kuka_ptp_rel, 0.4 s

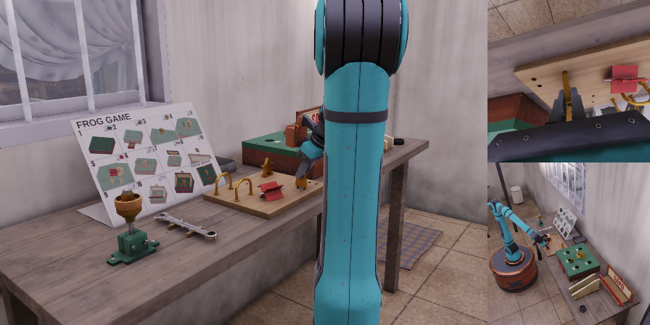R joints 3 -8 124 34 52 -77, 601 73 845, 29 42 -86, -83 56 0, 10. Base. Camera -584 81 1224, 95 13 -28, 13 -99 -3

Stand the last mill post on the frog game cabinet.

PTP_REL {A1 0.62, A2 2.62, A3 -9.03, A4 -2.23, A5 5.77, A6 3.56}
GRIP(0.0)
